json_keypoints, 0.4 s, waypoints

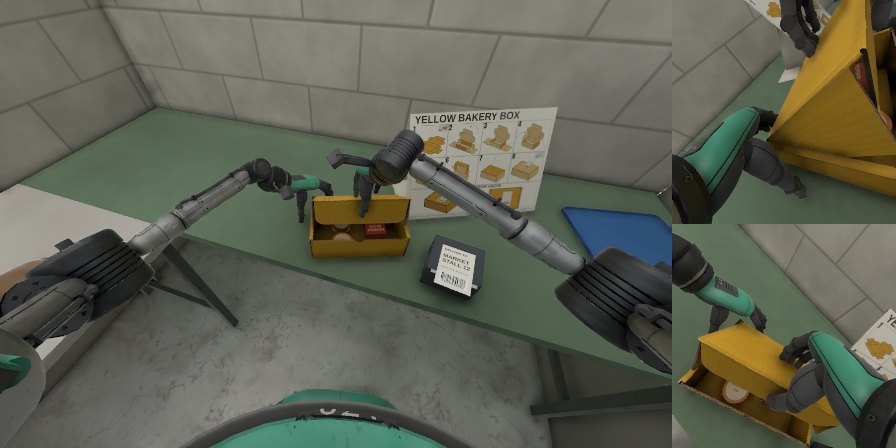R 544 -22 149, -4 12 -99, 99 12 -2, 57, tips 15 6 124, 21 77 125, 4 79 125, -12 78 122, -28 75 109. L 609 101 50, 0 -22 -98, -69 71 -15, 96, tips 15 12 123, 21 -106 124, 4 -106 126, -12 -107 121, -28 -103 103. Base. Head 4 46. Camera 104 6 569, 65 5 -76, 7 -100 0
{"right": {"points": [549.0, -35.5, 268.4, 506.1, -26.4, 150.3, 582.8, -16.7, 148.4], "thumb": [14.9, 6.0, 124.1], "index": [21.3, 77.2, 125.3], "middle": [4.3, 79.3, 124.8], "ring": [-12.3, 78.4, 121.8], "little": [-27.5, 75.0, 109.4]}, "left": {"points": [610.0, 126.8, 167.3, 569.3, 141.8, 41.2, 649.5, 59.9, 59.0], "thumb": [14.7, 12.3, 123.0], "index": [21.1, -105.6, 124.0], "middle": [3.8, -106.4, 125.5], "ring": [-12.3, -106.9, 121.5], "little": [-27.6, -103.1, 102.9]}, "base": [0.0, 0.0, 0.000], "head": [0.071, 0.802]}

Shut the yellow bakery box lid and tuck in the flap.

{"right": {"points": [523.6, -38.1, 249.6, 506.6, -26.6, 127.3, 567.9, -19.3, 135.4], "thumb": [15.4, 13.5, 124.2], "index": [21.2, 76.8, 125.2], "middle": [4.1, 78.5, 125.0], "ring": [-12.4, 78.2, 121.8], "little": [-27.6, 74.9, 109.4]}, "left": {"points": [610.5, 126.6, 166.8, 569.9, 141.7, 40.7, 650.0, 59.7, 58.5], "thumb": [14.8, 12.5, 122.5], "index": [21.2, -101.9, 125.1], "middle": [3.8, -106.6, 124.8], "ring": [-12.2, -107.0, 121.5], "little": [-27.9, -104.8, 102.4]}, "head": [0.069, 0.802]}
